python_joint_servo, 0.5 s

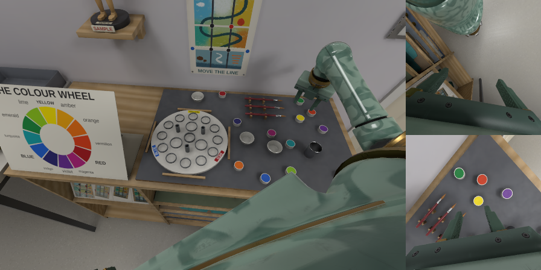R joints 1 47 25 93 80 -124 -86, 342 -608 931, 7 -17 -98, -93 -37 0, 50. L joints -24 14 -5 108 36 -86 43, 223 275 705, 10 -2 -99, -16 99 -4, 110. Torso joints 401. Base. Head -30 55. Camera 108 -36 1427, 50 -29 -82, -50 -87 0
right.servo_j([0.011, 0.812, 0.437, 1.620, 1.394, -2.159, -1.496])
right.gripper.move(0.050)
left.servo_j([-0.420, 0.249, -0.081, 1.880, 0.622, -1.495, 0.751])
left.gripper.move(0.110)
torso.move(0.401)
base.move(0.000, 0.000, 0.000)
head.move(-0.525, 0.961)

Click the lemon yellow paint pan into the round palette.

right.servo_j([0.054, 0.778, 0.395, 1.420, 1.230, -1.952, -1.663])
left.servo_j([-0.419, 0.249, -0.081, 1.878, 0.621, -1.493, 0.750])
head.move(-0.523, 0.961)
